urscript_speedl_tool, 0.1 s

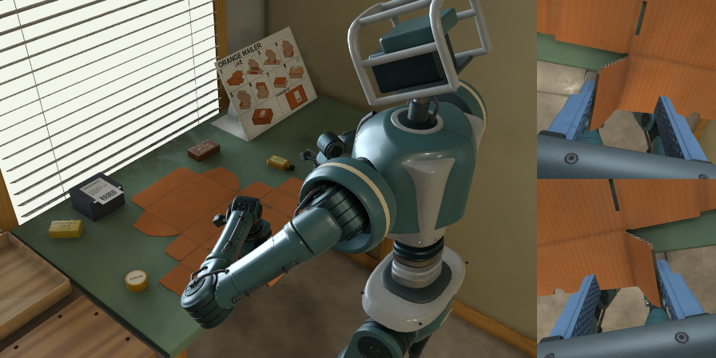R 137 1091 1325, -16 98 -10, 61 18 77, 57. L -39 1092 1110, 7 98 17, 61 -17 77, 59. Base. Camera 1165, 0 60 80, 100 0 0

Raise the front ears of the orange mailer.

speedl(in_tool([-0.005, -0.103, 0.007, 0.44, -0.06, 0.05]), a=5) # right
rq_move(140) # right
speedl(in_tool([-0.003, 0.106, 0.004, -0.43, -0.04, -0.02]), a=5) # left
rq_move(139) # left
set_base([0.000, 0.000, 0.00])
